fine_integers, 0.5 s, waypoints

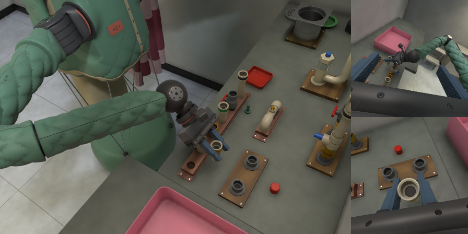R 756 -304 99, 76 -4 -64, -6 -100 0, 31. L 643 40 452, 12 -96 -26, -97 -17 19, 110. Base. Camera 954 -723 817, -40 49 -77, 83 56 -8
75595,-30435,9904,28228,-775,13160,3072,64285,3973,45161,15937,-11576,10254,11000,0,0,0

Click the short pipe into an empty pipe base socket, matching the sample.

84285,-24362,9904,28480,-7,13264,1947,64201,3951,45285,15931,-11584,10263,11000,-49,-3,-3
